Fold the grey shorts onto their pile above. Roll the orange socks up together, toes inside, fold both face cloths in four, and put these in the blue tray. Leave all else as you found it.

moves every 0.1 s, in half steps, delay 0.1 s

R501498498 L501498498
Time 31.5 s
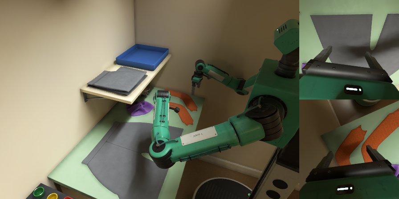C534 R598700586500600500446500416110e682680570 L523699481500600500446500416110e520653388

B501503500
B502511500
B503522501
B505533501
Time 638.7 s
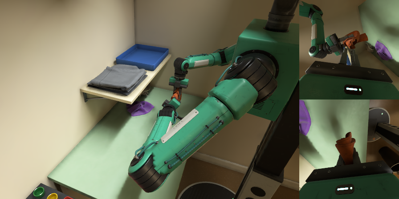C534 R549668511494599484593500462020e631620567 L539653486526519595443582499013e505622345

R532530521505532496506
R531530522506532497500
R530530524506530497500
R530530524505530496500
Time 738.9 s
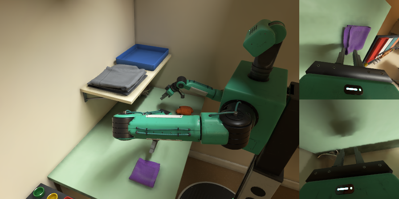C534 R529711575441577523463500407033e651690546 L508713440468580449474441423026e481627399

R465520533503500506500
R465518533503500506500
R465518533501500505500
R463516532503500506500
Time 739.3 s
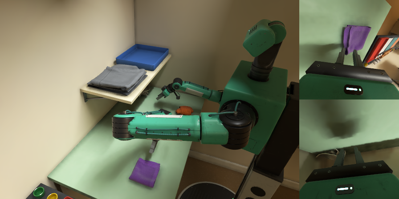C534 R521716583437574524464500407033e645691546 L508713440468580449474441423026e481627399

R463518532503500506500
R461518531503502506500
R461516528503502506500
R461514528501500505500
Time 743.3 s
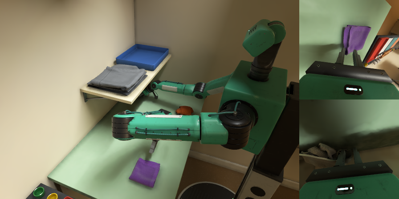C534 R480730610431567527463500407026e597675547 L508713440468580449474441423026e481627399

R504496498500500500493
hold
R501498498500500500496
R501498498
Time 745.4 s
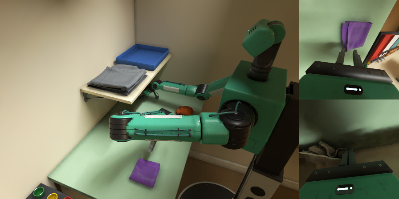C534 R483727607430566528463500407003e601678547 L505709439464584460468449420026e480623393

R519482463500498500500 L481476493524520502500
R519484458499496497500 L484480495521516500500
R520486454499494497500 L487484499516512500500
R521490452499494497500 L488488500512508500500
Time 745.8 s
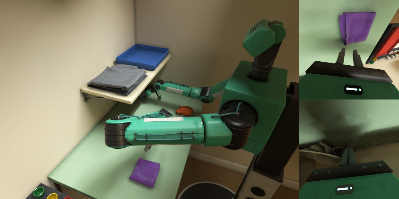C534 R487724599431567526464500407003e609683546 L501705438459589480458462418026e478617380

R520490454499494497500 L491490499511508502500
R518490453499494497500 L492490498511508502500
R517492450498494499500 L492492498509506501500
R516492449498494499500 L492492498510506499500e502486476
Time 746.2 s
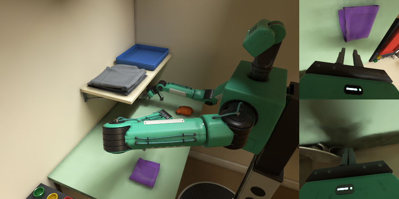C534 R490722589431568523468500405003e616687545 L499703438457590489453468418026e478615373

R517494450499494497500 L494492499510506499500e502486473
R516492452501494498500 L494492499509506501500e502492473
R517494450501494498500 L494494499511506502500
R516494449498494499500 L494496499511506502500
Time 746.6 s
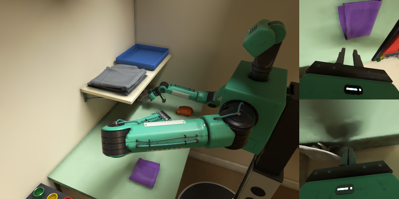C534 R494721579431569520472500404003e621690543 L497702438457590497449474418026e479613367

R515492451498494499500 L496494500509508501500
R517494450499494497500 L496496500510508499500
R517494450499494497500 L496496500510506499500
R517494450499494497500 L496496500509506501500
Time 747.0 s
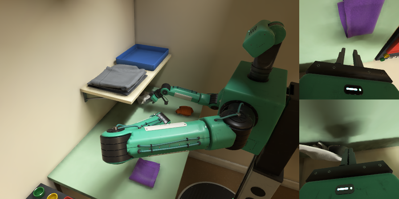C534 R497720568431571517476500403003e625693541 L496701438458590506445480419026e480613361

R516494452498494499500 L495496501509506501500
R516494452500494500500 L495498501509506501500
R517494450501494498500 L496498502509506501500
R517494450499492497500 L496498502509506501500
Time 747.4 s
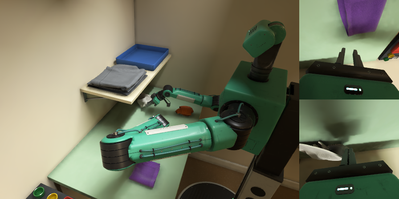C534 R500719558431571514480500402003e629695538 L494701439458590514441485420026e481613355

R519494451499490497500 L496498502507506500500
R519496451499488497500 L494498503504506500500
R519494451499490497500 L494498503504504500500
R518494453499490497500 L495498504504504500500
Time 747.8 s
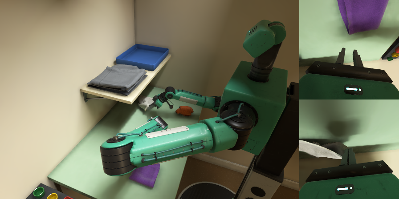C534 R504718547432573509486500401003e632697537 L493701439459589520438488422026e482613351

R519494451500490496500 L496498502506506501500
R519494451499490497500 L496498502506506501500
R519494451499490497500 L496500502505504499500
R519496451499488497500 L497500505505504499500
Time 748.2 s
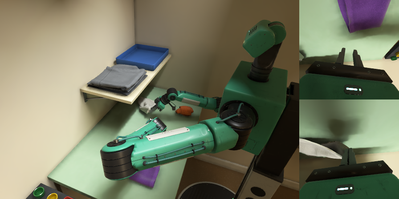C534 R508717537433574505493500400003e635698536 L491701440459588525435492424026e483614348

R518496453499490497500 L497498505504506500500
R518496453499490497500 L495498504504506500500
R519494451499490497500 L495498504506504501500
R519494451501488498500 L497498505506504501500
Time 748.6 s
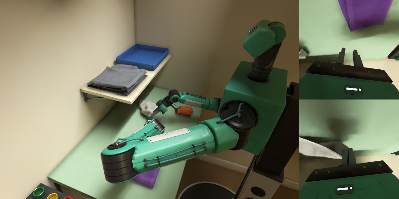C534 R511716527435576500500500400003e637699534 L490701441461587529433495426026e484614346

R519496451501488498500 L497498505504506500500
R519496451500490496500 L496498507504506500500
R519496451499490497500 L496498507504504500500e500496496
R519496451499490497500 L499498506504504500500e500496496
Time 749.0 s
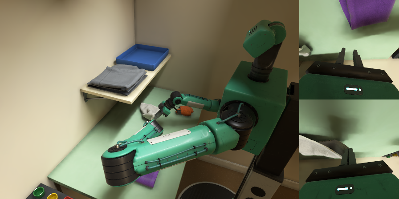C534 R515715516437577495508500400003e638700533 L489701443462586534430497429026e485614344

R520496454499490497500 L499498506504504500500e500496496
R515496465499492497500 L500498504504504500500
R511498476499494497500 L498498503504504500500
R504498489
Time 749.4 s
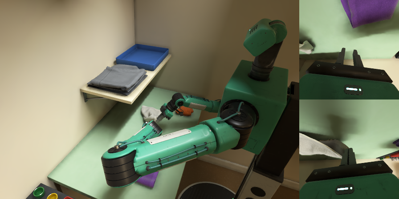C534 R518715508439578491514500401003e639699531 L488701444463585538428499431026e485614343

R502498497 L502498501500500500500
hold
hold
hold
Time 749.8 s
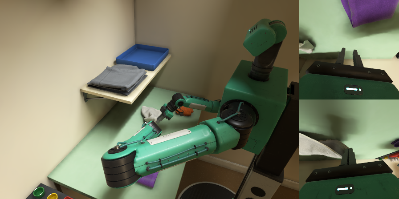C534 R518715507439579491515499401003e639700531 L488701444463585539427500431026e485614342

hold
R503500502 L504498500
hold
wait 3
R504486500504496500500
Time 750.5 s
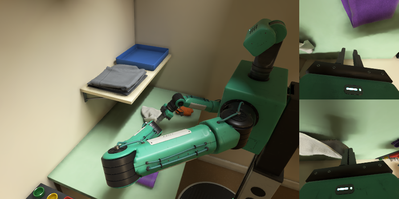C534 R518715507439579491515499401003e639700531 L488701444463585539427500431026e485614342

R506474501510492499500
R510458503516488496500
R511446502522486494500
R512442503523484492500
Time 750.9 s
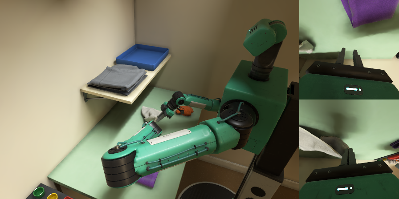C534 R519710507440580493519506402003e637698534 L488701444463585539427500431026e485614342

R512442503523482492500
R513440501523482492500
R513440501525484493500
R512440500525484493500
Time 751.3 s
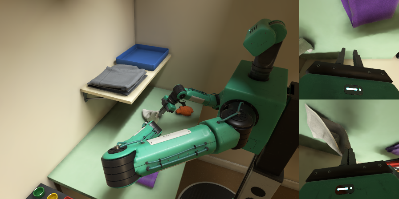C534 R521698508445584500532521408003e629693541 L488701444463585539427500431026e485614342

R512440500523484492500
R511442497522484494500
R511440497521484496500
R511440497520488498500
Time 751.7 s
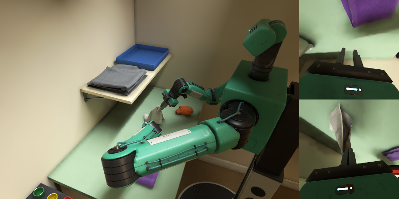C534 R524686508449585509543535417003e619686546 L488701444463585539427500431026e485614342

R511440497518490501500
R512440495517492503500
R512440495517492503500e459464523
R509440496517492503500e457448535
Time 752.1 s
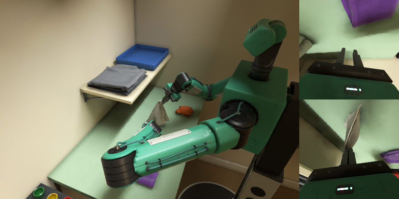C534 R525673507448584516550545426003e611680549 L488701444463585539427500431026e485614342

R509440496517492503500e460436542
R510440494516492505500e462430538 L502496501
R512440495516492505500e466428536
R512440495517492503500e463424532
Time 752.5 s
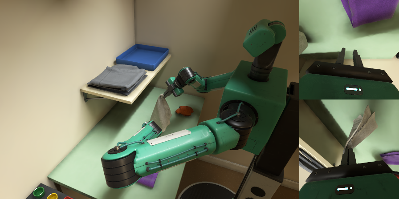C534 R527661506445580523553555435003e602668557 L488701444463585539427500431026e485614342

R510440494517492503500e466418531
R509440492515492502500e467408529
R509438492515492502500e470398529
R509440492517492503500e473396526
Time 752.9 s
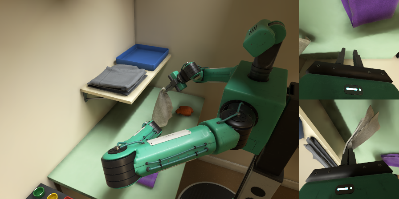C534 R529648505441576529555563445003e594650564 L488700444463585539427500431026e485614342

R509444492517492503500e477402519
R508454493512494503500e487424515
R506468494508496502500e492452507
R504484498e499478506
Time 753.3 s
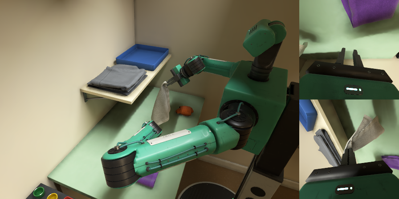C534 R530637503438571534556570456003e589630568 L488700444463585539427500431026e485614342

hold
hold
hold
hold
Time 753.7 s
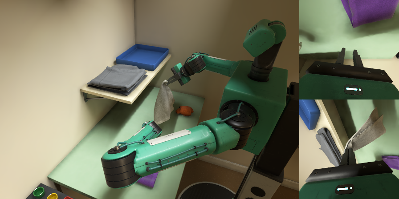C534 R530635503438570535556571457003e589627568 L488700444463585539427500431026e485614342

hold
hold
hold
hold
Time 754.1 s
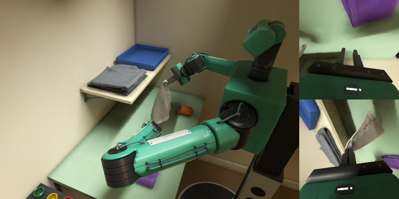C534 R530635503438570535556571457003e589627568 L488700444463585539427500431026e485614342

hold
hold
hold
hold
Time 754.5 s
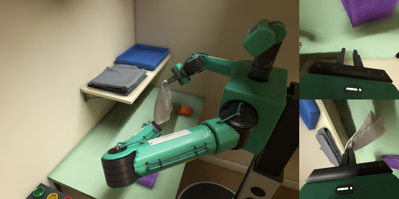C534 R530635503438570535556571457003e589627568 L488700444463585539427500431026e485614342

hold
hold
hold
hold
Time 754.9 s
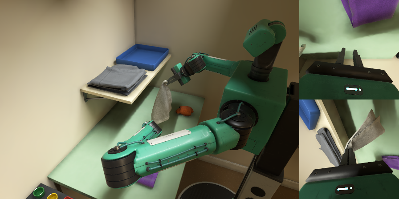C534 R530635503438570535556571457003e589627568 L488700444463585539427500431026e485614342

hold
hold
hold
hold
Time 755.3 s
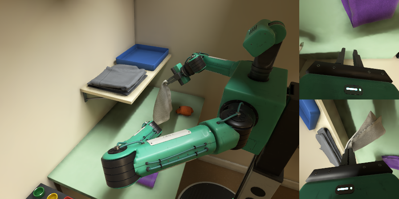C534 R530635503438570535556571457003e589627568 L488700444463585539427500431026e485614342

hold
hold
hold
hold
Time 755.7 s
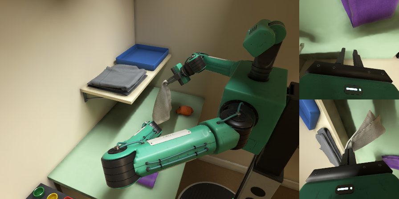C534 R530635503438570535556571457003e589627568 L488700444463585539427500431026e485614342

hold
hold
hold
hold
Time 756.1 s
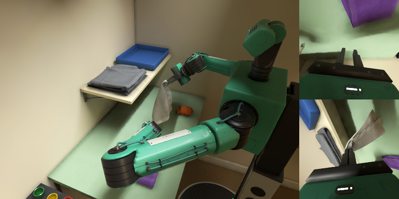C534 R530635503438570535556571457003e589627568 L488700444463585539427500431026e485614342

hold
hold
hold
hold
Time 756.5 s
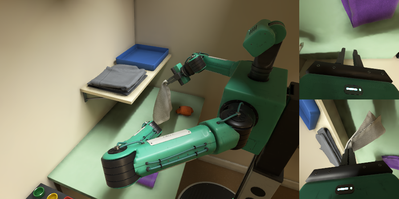C534 R530635503438570535556571457003e589627568 L488700444463585539427500431026e485614342

hold
hold
hold
hold
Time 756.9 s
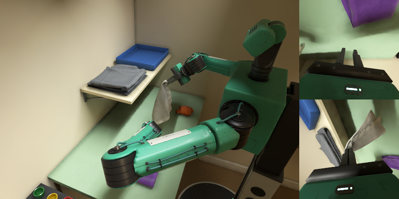C534 R530635503438570535556571457003e589627568 L488700444463585539427500431026e485614342

hold
hold
hold
hold
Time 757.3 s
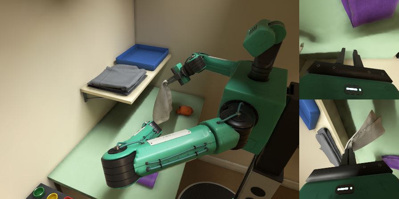C534 R530635503438570535556571457003e589627568 L488700444463585539427500431026e485614342

hold
hold
hold
hold
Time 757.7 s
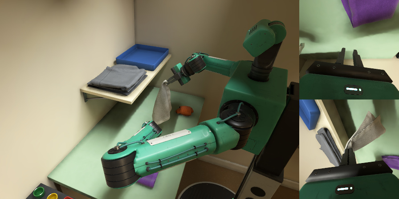C534 R530635503438570535556571457003e589627568 L488700444463585539427500431026e485614342

hold
hold
hold
hold
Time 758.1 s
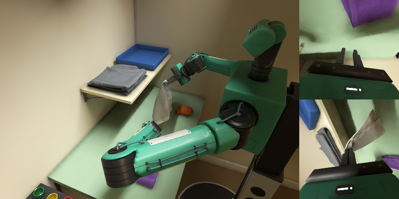C534 R530635503438570535556571457003e589627568 L488700444463585539427500431026e485614342

hold
hold
hold
hold
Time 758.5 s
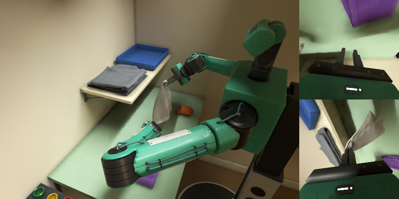C534 R530635503438570535556571457003e589627568 L488700444463585539427500431026e485614342

hold
hold
hold
hold
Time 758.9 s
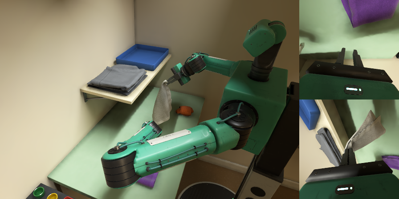C534 R530635503438570535556571457003e589627568 L488700444463585539427500431026e485614342

hold
hold
hold
hold
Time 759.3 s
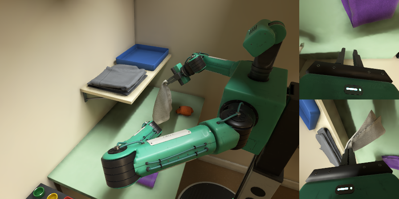C534 R530635503438570535556571457003e589627568 L488700444463585539427500431026e485614342

hold
hold
hold
hold
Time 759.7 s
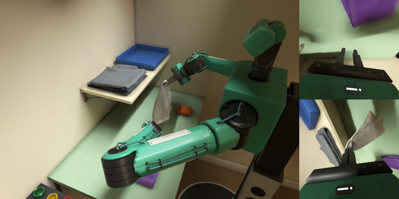C534 R530635503438570535556571457003e589627568 L488700444463585539427500431026e485614342

hold
hold
hold
R505498496502492501500e509492508 L502496497502504501514
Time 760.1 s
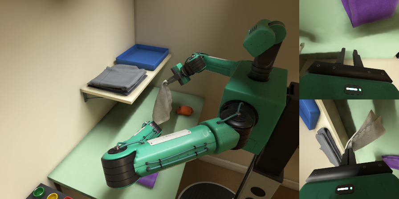C534 R530635503438570535556571457003e589627568 L488700444463585539427500431026e485614342

R505498491502486501500e518482517 L500494493503510502500
R508498486500480500500e527472525 L497494489506516501500
R509498484500474500500e535468527 L498492487506520501500
R510498483500470500500e540468527 L497492485506520501500
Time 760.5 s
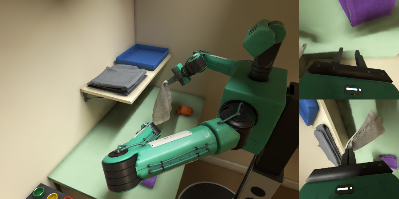C534 R531635501435570530560571463003e591623570 L488700443465583543423501436040e487613338

R510498483500470500500e537482524 L496490486508520502500e527506453
R510498483500470500500e534498517 L496490486508522502500
R508498482500470500500e534506517 L496492486506522501500
R509500484500470500500e535506515 L497490489505522503500e522498469
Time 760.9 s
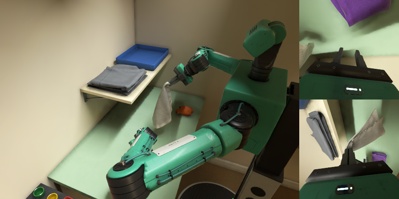C534 R532635497430570515566571477003e598619575 L487698440472581552414503449040e492613328

R509500484500470500500e533510515 L497490489507520504500e524506466
R510500483500470500500e529524510 L500492488508520502500e519500472
R508498482500472500500e526524511 L499490490508522502500e514496476
R508498482499470502500 L499490490506522501500e514494480
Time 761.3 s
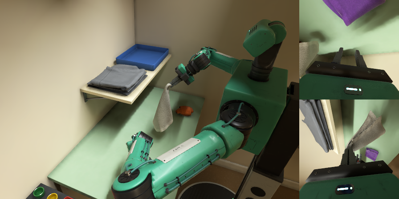C534 R533635494429570500570571492003e605621578 L486697437479577560407503463040e497613321

R508498482499470502500 L499492490506522501500e514496480
R510498483500470500500 L499492490506522501500e512498484
R510500483500470500500 L500490493506522501500e510500487
R509500484500470500500 L500490493508522502500e508500491
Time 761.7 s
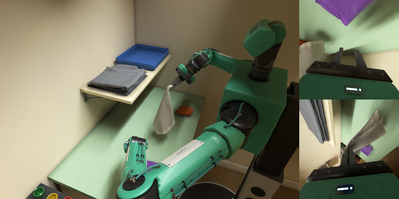C534 R535635490430570484570571507003e610623579 L485695435489574566402504479040e501612316

R509498484500472500500 L499490495507522504500e508502491
R509498484502472501500 L499490495507522504500e507506492
R508498482501470503500 L501490494506522501500e507508492
R509498480499470502500 L502490497506522501500
